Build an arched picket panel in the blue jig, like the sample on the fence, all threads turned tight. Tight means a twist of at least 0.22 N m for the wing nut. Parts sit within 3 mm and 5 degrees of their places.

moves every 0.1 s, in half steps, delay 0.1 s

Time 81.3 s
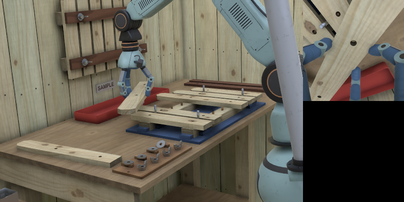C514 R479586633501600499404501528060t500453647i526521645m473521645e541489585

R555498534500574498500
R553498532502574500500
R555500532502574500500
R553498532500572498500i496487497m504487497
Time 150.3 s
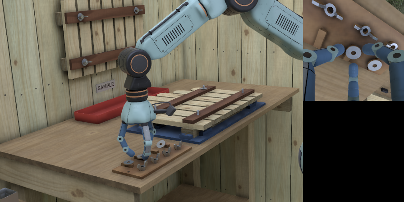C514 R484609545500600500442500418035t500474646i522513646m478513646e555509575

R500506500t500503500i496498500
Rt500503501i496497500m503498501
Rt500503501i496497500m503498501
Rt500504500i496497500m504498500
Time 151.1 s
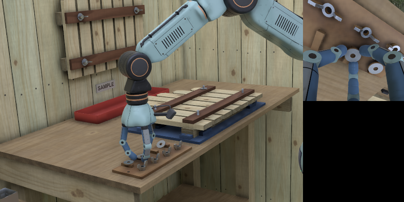C514 R484610545500600500442500418024t500479647i517510647m483510647e555509575

R500460502
R509438511
R520424527i496497498m504497498
R540430555
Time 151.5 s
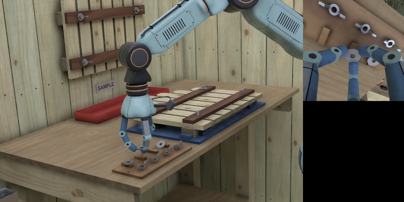C514 R485599547500600500442500418022t500479647i516509646m484510647e560502578

R558444580
R567466595
R574486603t500506498i495496498m505497497
R574498603i494495498m506496497
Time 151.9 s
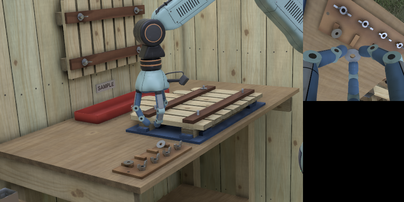C514 R498589565499600500442499418023t500479647i516509646m483509647e574488589

R576500605i494495497
R576500605
R574498605t500506497
R576498605
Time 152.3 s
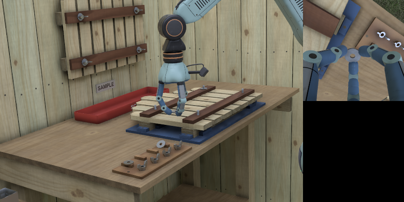C514 R515590588500600500442499418022t500480647i515509646m484509646e589480598

R574500603
R576500605
R576500605
R574500605
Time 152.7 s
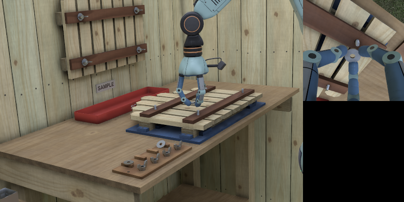C514 R531590611500600499442499418022t500480646i515509646m484509646e601475602

R574500605
R574498605
R574498607
R574500605
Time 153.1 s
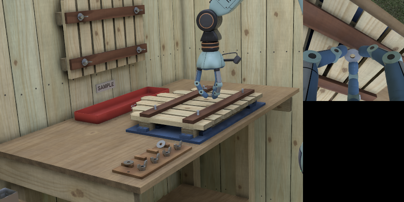C514 R548589634500600499442499418022t500480646i515509646m484509646e608473603

R574500605
R574500605
R574500605500500500500
R565500595
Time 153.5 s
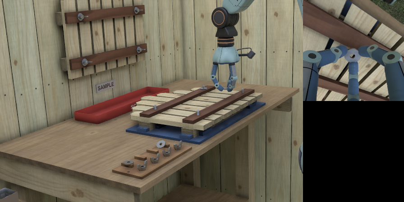C514 R564589656500600499443499418022t500480646i515509646m484509646e608474606

R556502578502500498500
R538512555
R523520536
R509514517
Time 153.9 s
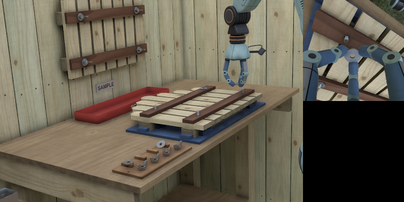C514 R575591671500600499442499418022t500480646i515509646m484509646e606476612

R502504506
hold
hold
Ri494494497m505496498
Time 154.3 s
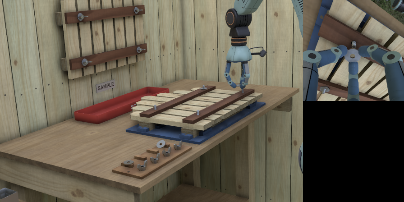C514 R575592673500600500442500418022t500480646i515509646m484509646e606476613

hold
R502502498
R506504498
R508504497
